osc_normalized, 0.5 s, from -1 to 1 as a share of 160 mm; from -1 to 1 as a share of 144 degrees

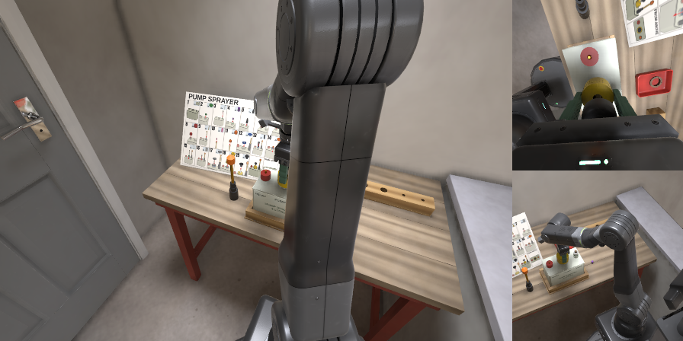R 452 166 187, 0 0 -100, 99 -11 0, 57. Base. Camera -92 34 676, 69 30 -66, 40 -92 0

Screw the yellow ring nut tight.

[0.000, -0.001, -0.005, 0.000, 0.000, -0.416, 0.14, 0.000, 0.000, 0.000]
